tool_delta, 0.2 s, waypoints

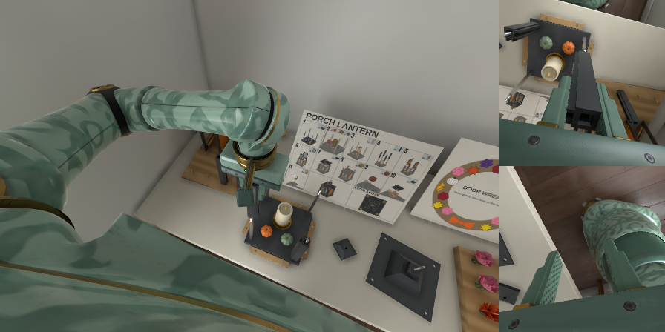R 325 597 -108, 1 100 1, -51 1 -86, 48. L 10 407 218, 1 100 -1, -92 1 38, 26. Base. Head 24 55. Camera 756, 0 82 57, 100 0 0

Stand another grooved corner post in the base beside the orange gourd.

R500500500 L502500504500500500487 E500499
